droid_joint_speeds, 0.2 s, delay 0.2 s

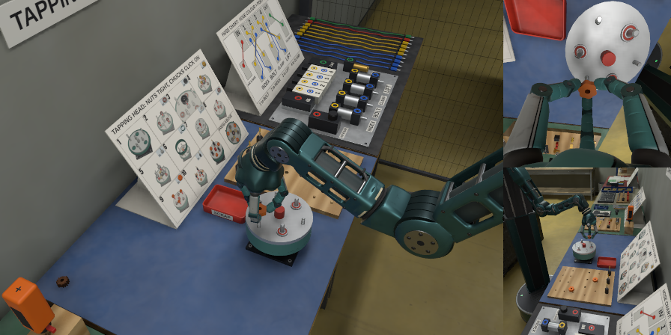R joints -40 21 93 -10 -75 -166, 456 296 134, 0 0 -100, -91 -42 0, 24, tips 0 -20 152, 18 11 152, -17 10 152. Torso joints 828. Base. Camera -139 527 846, 69 -25 -68, -34 -94 -1

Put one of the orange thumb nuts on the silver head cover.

[-0.01, 0.00, -0.01, -0.01, 0.00, 0.01, 0.94, 0.000, 0.000, 0.005, 0.000, 0.005, 0.005, -0.005, 0.005, 0.005, 0.000, 0.000, 0.000, 0.00]
